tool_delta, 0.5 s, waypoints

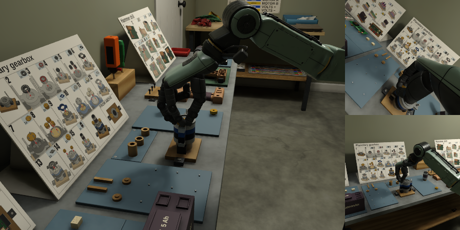R 25 331 699, 0 100 -1, -100 0 4, 4, tips 23 44 147, 30 57 146, 10 77 150, -13 50 69. Camera 437, 0 42 91, 100 0 0

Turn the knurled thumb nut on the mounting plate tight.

R491500501500499543496t502534484i497491496m496477490r499502498
